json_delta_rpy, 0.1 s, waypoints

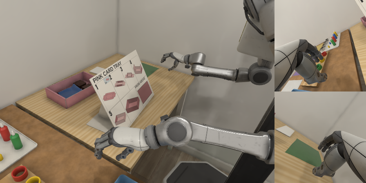R 580 -187 109, 57 5 -82, 81 6 58, 59, tips 12 13 134, 25 88 135, 7 89 135, -12 89 132. L 248 596 150, 33 26 -91, -70 -58 -42, 44, tips 14 -20 134, 25 -81 135, 7 -81 135, -11 -82 131. Base. Camera -47 841 630, 55 -64 -54, -73 -68 7

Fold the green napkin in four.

{"right": {"position": {"x": 0.0, "y": -0.1, "z": -0.1}, "rotation": {"roll": -0.1, "pitch": 0.1, "yaw": 0.0}, "thumb": {"thumb_x": 0.4, "thumb_y": -0.3, "thumb_z": 0.0}, "index": {"index_x": 0.0, "index_y": -0.7, "index_z": 0.0}, "middle": {"middle_x": 0.0, "middle_y": -0.8, "middle_z": 0.0}, "ring": {"ring_x": 0.0, "ring_y": -0.7, "ring_z": 0.0}}, "left": {"position": {"x": -0.4, "y": 0.0, "z": 0.1}, "rotation": {"roll": -0.1, "pitch": 0.0, "yaw": -0.7}, "thumb": {"thumb_x": 0.1, "thumb_y": 0.2, "thumb_z": 0.0}, "index": {"index_x": -0.1, "index_y": 0.6, "index_z": 0.0}, "middle": {"middle_x": 0.0, "middle_y": -0.1, "middle_z": 0.0}, "ring": {"ring_x": 0.0, "ring_y": 0.9, "ring_z": 0.2}}, "base": {"forward": -25.4, "left": -5.7, "turn_left": -1.0}}
